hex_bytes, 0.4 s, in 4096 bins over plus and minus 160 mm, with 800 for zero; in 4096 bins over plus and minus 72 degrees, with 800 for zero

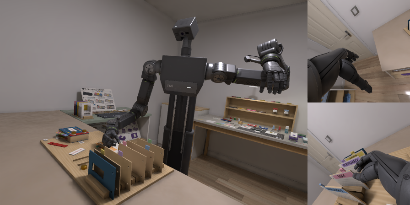R -143 287 710, 74 18 -65, -66 0 -75, 9, tips 13 29 104, 20 50 105, 6 50 105, -9 34 55, -18 33 50. L 429 -19 609, 0 100 0, 29 0 96, 81, tips 13 10 103, 18 -89 104, 3 -90 105, -11 -90 102, -24 -88 86. Base. Camera 400, 1 12 99, 99 -10 0

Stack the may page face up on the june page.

8058008F48017FF807FE78008388018007CC8008007CB7FE800800800800800800800800800800800800000800800800800800800800800800800800800800800800800800800
